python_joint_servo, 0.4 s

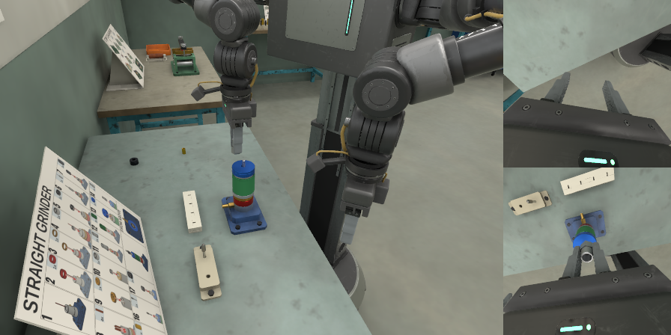R joints 98 1 -109 112 -69 1 51, 409 -23 222, 0 0 -100, -53 -85 0, 22. L joints 100 43 -125 122 -62 -8 -84, 419 302 181, 0 0 -100, -94 -35 0, 62. Torso joints 859. Base. Camera 879 464 607, -61 -56 -55, -69 73 2
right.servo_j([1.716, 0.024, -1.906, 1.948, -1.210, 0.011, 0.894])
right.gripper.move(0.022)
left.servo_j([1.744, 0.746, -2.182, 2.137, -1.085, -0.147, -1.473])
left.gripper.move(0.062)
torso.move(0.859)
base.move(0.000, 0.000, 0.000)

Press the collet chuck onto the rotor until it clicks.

right.servo_j([1.691, -0.031, -1.917, 1.918, -1.203, -0.003, 0.903])
right.gripper.move(0.000)
left.servo_j([1.747, 0.750, -2.182, 2.142, -1.086, -0.148, -1.472])
